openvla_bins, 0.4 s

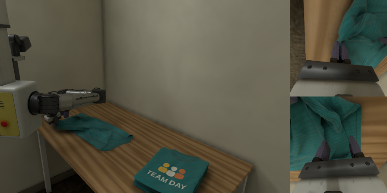R -643 148 1563, -8 97 23, -77 -21 61, 55. L -657 209 1438, -4 81 58, 62 -44 65, 4. Base. Camera 690, 3 -96 -29

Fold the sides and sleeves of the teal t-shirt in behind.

117 145 121 130 128 128 148 128 128 128 128 128 128 13 128 128 128
